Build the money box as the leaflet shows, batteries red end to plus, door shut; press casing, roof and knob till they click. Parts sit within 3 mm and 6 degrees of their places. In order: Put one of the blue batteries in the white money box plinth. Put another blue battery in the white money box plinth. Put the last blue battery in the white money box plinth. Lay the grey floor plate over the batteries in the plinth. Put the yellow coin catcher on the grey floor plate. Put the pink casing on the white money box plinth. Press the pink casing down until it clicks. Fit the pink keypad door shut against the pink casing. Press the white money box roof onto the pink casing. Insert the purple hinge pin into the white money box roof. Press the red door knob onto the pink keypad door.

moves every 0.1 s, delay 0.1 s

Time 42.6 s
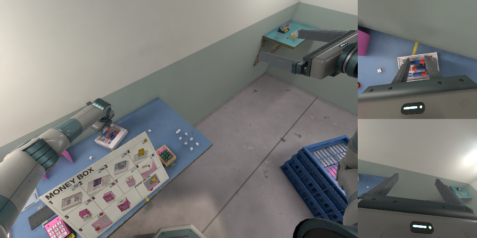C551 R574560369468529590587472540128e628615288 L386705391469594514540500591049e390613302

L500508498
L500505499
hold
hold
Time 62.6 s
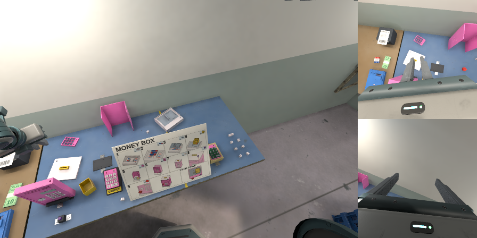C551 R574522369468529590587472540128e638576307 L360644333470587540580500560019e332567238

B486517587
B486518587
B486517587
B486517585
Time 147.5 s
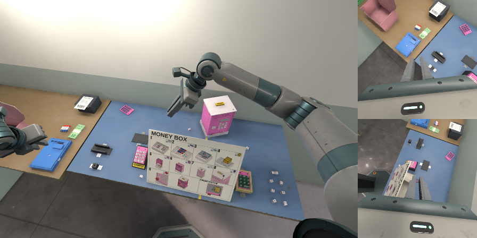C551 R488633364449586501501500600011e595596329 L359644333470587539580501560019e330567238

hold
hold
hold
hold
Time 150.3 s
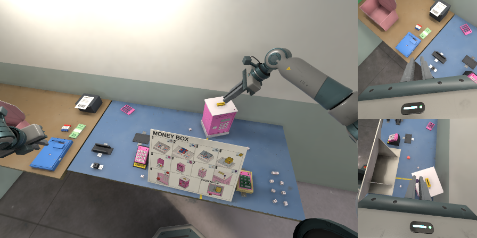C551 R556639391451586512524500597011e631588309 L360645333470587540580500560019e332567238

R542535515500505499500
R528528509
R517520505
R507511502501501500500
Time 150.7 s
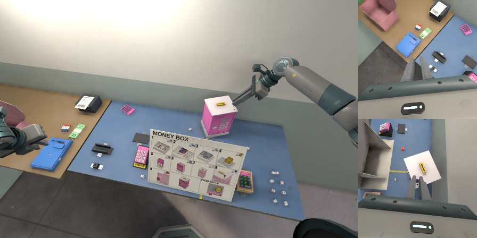C551 R570650395452587514529501596011e632591306 L360645333470587540580500560019e332567238

hold
hold
hold
hold
hold
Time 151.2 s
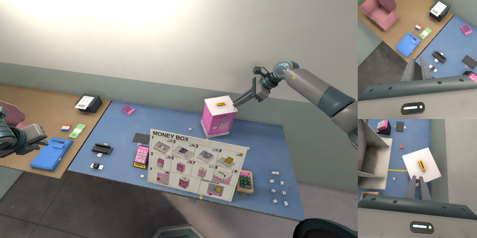C551 R571652396452586515529500596011e632592305 L360645333470587540580500560019e332567238

hold
R499499499
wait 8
R501501498
R502503498
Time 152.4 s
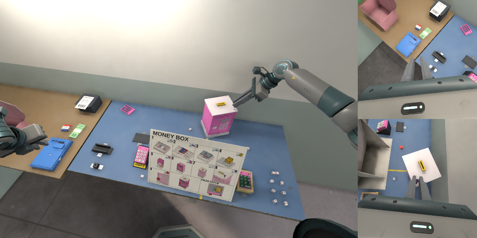C551 R570652396452586515529500596011e632592306 L360645333470587540580500560019e332567238

R503505498500501500500
R503507499
R502509499
R501510499
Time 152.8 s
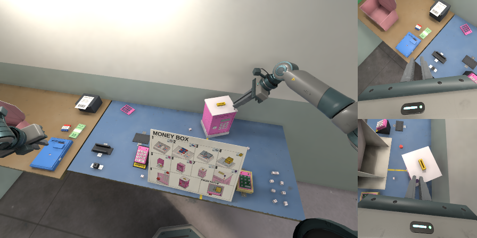C551 R571654396452586515530500595011e632592305 L360645333470587540580500560019e332567239

R501511499
R500511498
R500510499
R500507499
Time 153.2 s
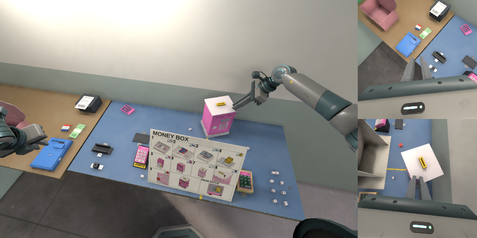C551 R571658396452587515530500595011e632594305 L360645333470587540580500560019e332567239

hold
hold
hold
hold
R500499499
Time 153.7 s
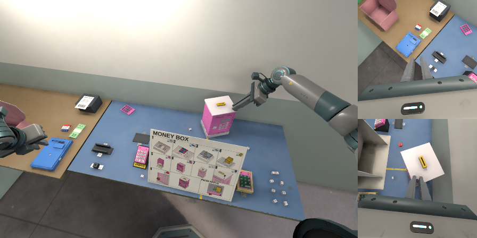C551 R572659396452586515530500595011e631594305 L360645333470587540580500560019e332567239

hold
hold
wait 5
R500499499500500500514
hold
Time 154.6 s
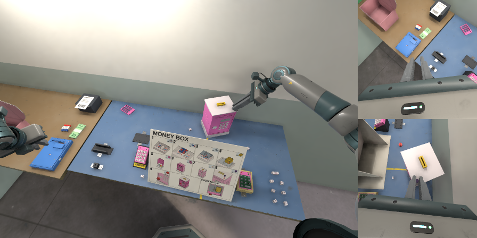C551 R571658396452586515530500595014e631594305 L360645333470587540580500560019e332567239

hold
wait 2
R500496499
R497491498
R490481497500499500500
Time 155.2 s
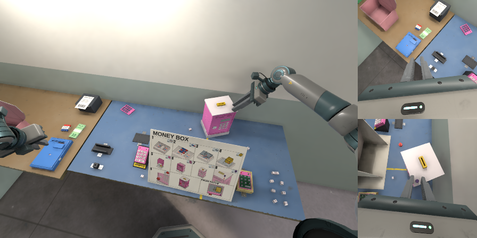C551 R571658396452587515530500595025e631594305 L360645333470587540580500560019e332567238

R479474495500497500500
R463473492500494499500
R447478490499492499504
R434490488500490499500
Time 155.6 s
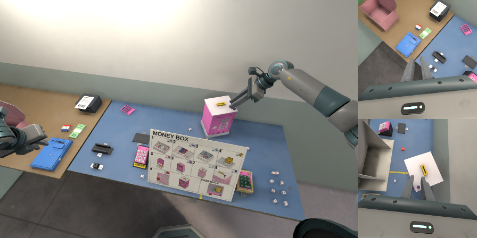C551 R563651395452587513527500596026e631592307 L360645333470587540580500560019e332567239

R427503487500488500505
R425516486500487500500
R425525485500487500505
R428532485500487500500
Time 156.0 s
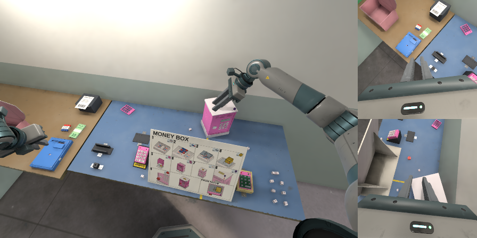C551 R540652391451587507514500599039e622595314 L360645333470587540580500560019e333567239

R431539486500487500505
R435545487500487501500
R439551487500488501504
R445556488500488501500
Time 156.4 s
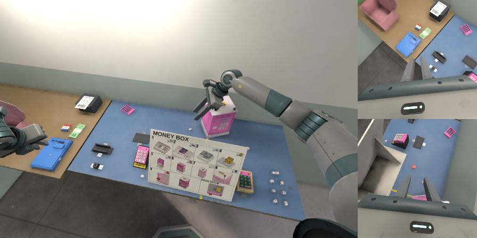C551 R518665387451587499499501600048e607603321 L360645333470587540580500560019e333567238

R450560488501488501500
R457565489501488501500
R463568490501488501500
R471565492501490501500
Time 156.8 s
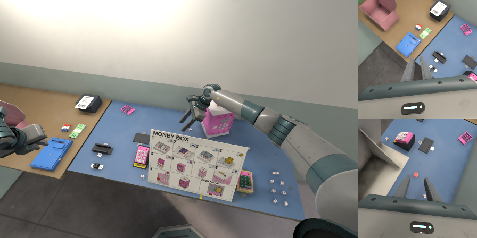C551 R501685384450586492485501599048e590612323 L360645333470587540580500560019e333567238

R479558493501492501503
R487543495501495501500
R493529497
R497515498
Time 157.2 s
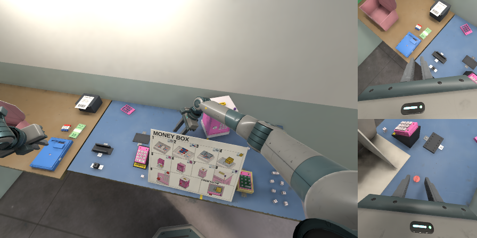C551 R494704382450586487476500597051e574618323 L361645333470587540580500560019e333567238

R499507498
hold
hold
hold
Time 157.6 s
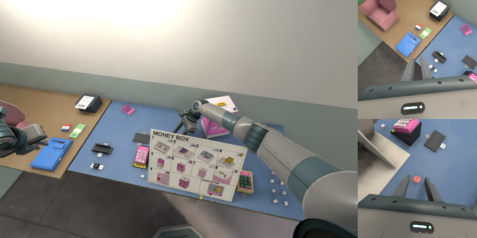C551 R493707381450586487475500597051e570619322 L361645333470587540580500560019e333567238

hold
hold
hold
R502498499
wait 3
R500501499500501500500
R499505498500502500500
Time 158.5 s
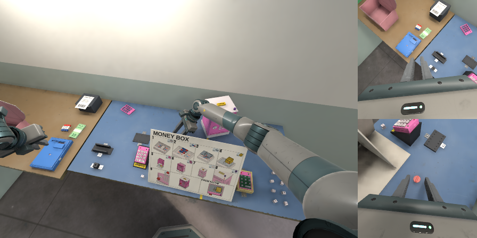C551 R494707381450586488476500597051e571619322 L361645333470587540580500560019e333567238

R496510497500503500500
R494514496500503500500
R493512497
R495509497
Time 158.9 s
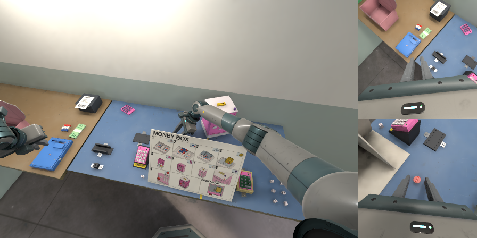C551 R492710381450586489478500598051e569620321 L361645333470587540580500560019e333567238

R497504498
hold
hold
R501499499500500500467
